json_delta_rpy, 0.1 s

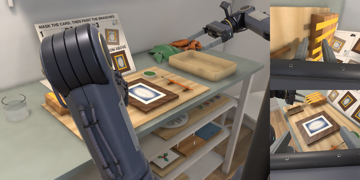R 529 -259 223, 11 91 -41, 99 -12 0, 110. L 495 223 57, 80 28 -53, 50 17 85, 30. Base. Camera -265 373 506, 81 -37 -45, -41 -91 3

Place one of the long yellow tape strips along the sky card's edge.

{"left": {"position": {"x": 4.5, "y": 1.2, "z": -0.4}}}
